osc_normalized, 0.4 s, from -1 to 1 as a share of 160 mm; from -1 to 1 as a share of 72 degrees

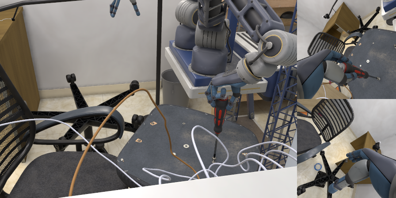R 521 8 951, 0 0 -100, 100 0 0, 81, tips 13 -10 103, 18 89 104, 3 90 105, -11 90 102. L 336 579 862, 4 -2 -100, -73 68 -4, 21, tips 13 -20 104, 19 -53 105, 5 -55 105, -8 -36 47. Camera 650 1224 1289, -16 -84 -51, -98 18 1

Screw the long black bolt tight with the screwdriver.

[0.001, 0.002, -0.001, 0.000, 0.000, 0.000, -1.00, 0.000, 0.000, 0.000, 0.000, 0.000, 0.000, 0.000, 0.000, 0.000, 0.000, 0.000, 0.000, -0.009, 0.001, -0.002, 0.000, 0.003, -0.356, 0.85, 0.000, 0.000, 0.000, 0.000, 0.000, 0.000, 0.000, 0.000, 0.000, 0.000, 0.000, 0.000]
